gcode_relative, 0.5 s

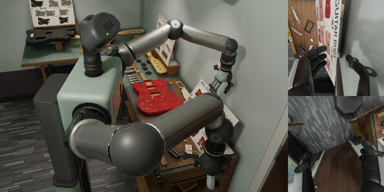R 465 -259 415, 0 -1 -100, 0 100 -1, 126, tips 0 -75 145, 23 74 147, 0 74 147, -23 74 147. L 651 413 322, 1 0 -100, 94 33 1, 50, tips 0 35 145, 23 -33 147, 0 -33 147, -23 -33 147. Base. Camera 282 -774 1122, -4 81 -59, 100 7 2

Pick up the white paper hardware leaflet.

T1 G91 G1 X-0.1 Y-0.5 Z-0.1
T2 G91 G1 X-7.6 Y8.3 Z-22.2 A0.0 B0.0 C0.0 S49.6
